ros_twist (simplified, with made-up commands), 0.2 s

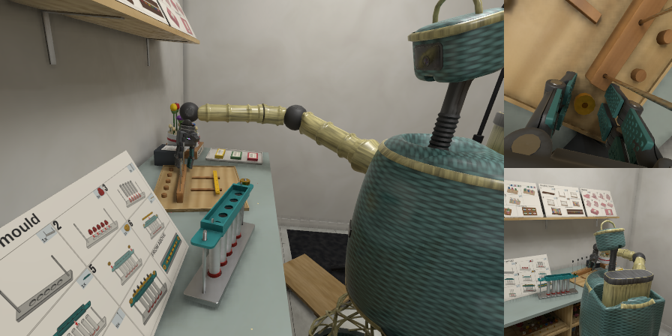R 918 -255 42, 1 20 -98, 69 71 15, 42. Base. Camera 282 745 474, 28 -89 -35, -94 -33 8

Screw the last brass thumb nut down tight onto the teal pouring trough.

twist: {linear: {x: 0.000, y: 0.002, z: -0.007}, angular: {x: 0.00, y: 0.00, z: 0.00}}
gripper: {position: 0.042}
cmd_vel: {linear: {x: 0.000, y: 0.000}, angular: {z: 0.00}}
